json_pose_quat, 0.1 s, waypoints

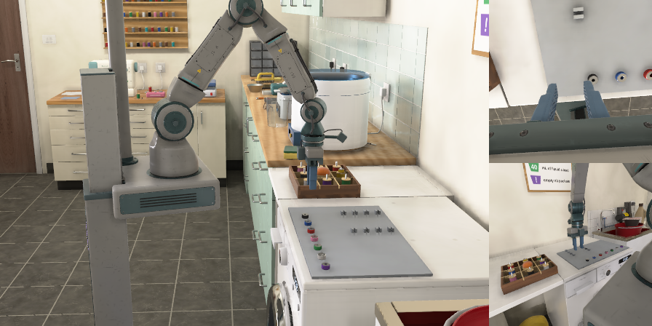R 459 -113 103, 0 0 -100, -24 -97 0, 35. Base. Camera -199 -1643 624, 27 93 -27, 96 -28 0
{"arm": {"position": [0.459, -0.113, 0.103], "rotation": [0.000, 0.992, -0.123, 0.001], "gripper": 0.035}, "base": [0.000, 0.000, 0.000]}

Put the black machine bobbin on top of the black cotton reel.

{"arm": {"position": [0.426, -0.150, 0.066], "rotation": [-0.001, 0.992, -0.122, 0.003]}, "base": [0.000, 0.000, 0.001]}
